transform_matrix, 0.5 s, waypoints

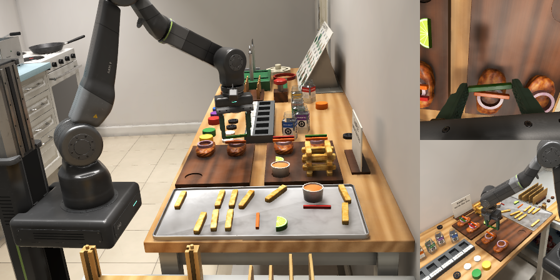R 469 219 94, 0 -1 -100, -97 -26 0, 66. Base. Camera 698 -1141 580, -21 92 -34, 98 19 -9
matrix: 0.261 -0.965 -0.001 0.469 -0.965 -0.261 -0.008 0.219 0.007 0.003 -1.000 0.094; gripper: 0.066
base: 0.000 0.000 0.000

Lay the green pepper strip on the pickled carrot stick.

matrix: 0.059 -0.998 -0.001 0.459 -0.998 -0.059 -0.001 0.273 0.001 0.001 -1.000 0.066; gripper: 0.065
